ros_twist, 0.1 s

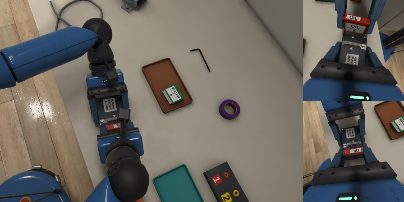R 518 57 66, 24 64 -73, 94 -34 0, 54. L 529 106 25, -25 -68 -69, -94 35 0, 75. Camera 439 -129 692, 29 29 -91, 83 -55 9

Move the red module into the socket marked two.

right_twist: {linear: {x: 0.000, y: 0.000, z: -0.011}, angular: {x: 0.00, y: 0.00, z: 0.00}}
right_gripper: {position: 0.044}
left_twist: {linear: {x: 0.000, y: 0.000, z: 0.000}, angular: {x: 0.00, y: 0.00, z: 0.00}}
left_gripper: {position: 0.065}
